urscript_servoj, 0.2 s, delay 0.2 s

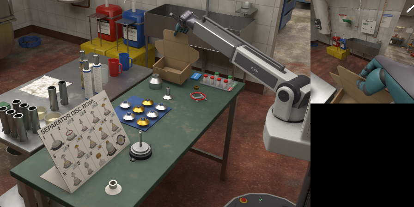R joints 28 102 277 -30 -60 79, 811 -478 326, 49 -11 -86, -5 -99 10, 0, tips 15 39 122, 21 54 121, 4 52 123, -13 52 119, -27 50 106. Torso joints 678. Base. Camera 96 1568 1077, 33 -80 -51, -92 -39 1
servoj([0.4841, 1.7859, 0.277, -0.5311, -1.0507, 1.3759])
rq_move(255)
set_thumb([0.015, 0.039, 0.122])
set_index([0.021, 0.054, 0.121])
set_middle([0.004, 0.052, 0.123])
set_ring([-0.013, 0.052, 0.119])
set_little([-0.027, 0.050, 0.106])
set_torso([0.678])
set_base([0.000, 0.000, 0.0000])

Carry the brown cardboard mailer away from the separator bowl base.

servoj([0.4935, 1.7515, 0.275, -0.5163, -1.0256, 1.3853])
set_thumb([0.016, 0.046, 0.119])
set_index([0.021, 0.050, 0.120])
set_middle([0.004, 0.049, 0.121])
